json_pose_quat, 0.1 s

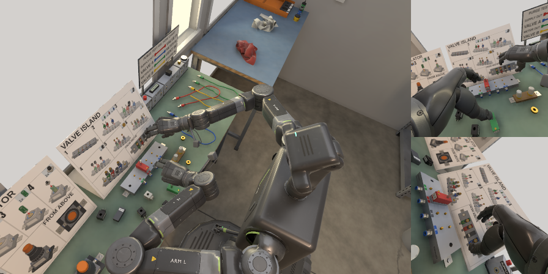R 557 -159 107, 51 6 -85, 62 66 43, 65, tips 15 7 124, 23 87 126, 6 87 126, -10 40 66, -21 39 59. L 391 -9 179, 27 -34 -90, -96 -14 -24, 84, tips 15 4 124, 23 -93 126, 6 -98 125, -10 -40 66, -22 -39 59. Base. Camera 195 440 1065, 14 -59 -79, -88 -44 17
{"right": {"position": [0.557, -0.159, 0.107], "rotation": [0.230, 0.391, 0.880, 0.139], "gripper": 0.065, "thumb": [0.015, 0.007, 0.124], "index": [0.023, 0.087, 0.126], "middle": [0.006, 0.087, 0.126], "ring": [-0.010, 0.040, 0.066], "little": [-0.021, 0.039, 0.059]}, "left": {"position": [0.391, -0.009, 0.179], "rotation": [0.036, 0.723, -0.654, 0.220], "gripper": 0.084, "thumb": [0.015, 0.004, 0.124], "index": [0.023, -0.093, 0.126], "middle": [0.006, -0.098, 0.125], "ring": [-0.010, -0.040, 0.066], "little": [-0.022, -0.039, 0.059]}, "base": [0.000, 0.000, 0.000]}

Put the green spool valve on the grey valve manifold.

{"right": {"position": [0.557, -0.158, 0.107], "thumb": [0.015, 0.006, 0.125], "index": [0.023, 0.088, 0.126], "ring": [-0.010, 0.040, 0.065]}, "left": {"position": [0.376, -0.009, 0.146], "rotation": [0.150, 0.719, -0.650, 0.195], "gripper": 0.074, "thumb": [0.015, -0.001, 0.124], "index": [0.023, -0.089, 0.126], "middle": [0.006, -0.093, 0.125], "ring": [-0.010, -0.041, 0.066]}}
